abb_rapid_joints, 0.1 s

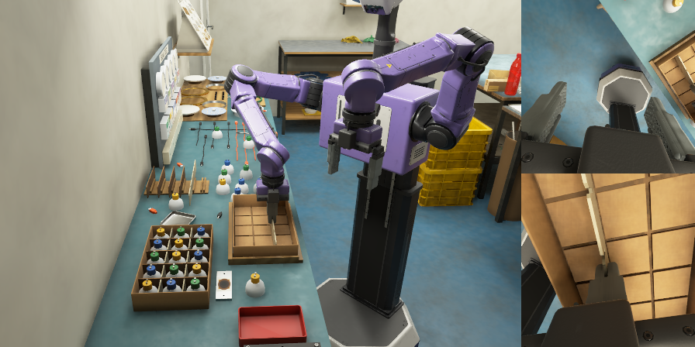R joints 108 25 59 104 -57 -76 43, 461 -71 53, 0 0 -100, 75 -66 0, 2. L joints 156 15 17 81 8 -96 43, 536 243 338, 0 0 -100, 0 -100 0, 94. Torso joints 736. Base. Camera 1312 730 778, -63 -64 -44, -71 70 1
T_ROB_R: MoveAbsJ [108.3,25.5,58.5,103.5,-56.7,-75.6,43.3], vmax, fine, tool0;
T_ROB_R: g_MoveTo 1.7;
T_ROB_L: MoveAbsJ [156.4,15.1,16.9,81.2,8.5,-95.7,42.9], vmax, fine, tool0;
T_ROB_L: g_MoveTo 94.0;
Set_torso [736.0];
Set_base [0.0,0.0,0.0];

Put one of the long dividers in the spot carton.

T_ROB_R: MoveAbsJ [106.6,25.1,57.9,103.1,-59.0,-74.0,43.3], vmax, fine, tool0;
T_ROB_R: g_MoveTo 0.0;
T_ROB_L: MoveAbsJ [156.4,15.1,16.8,81.4,8.4,-95.6,42.8], vmax, fine, tool0;
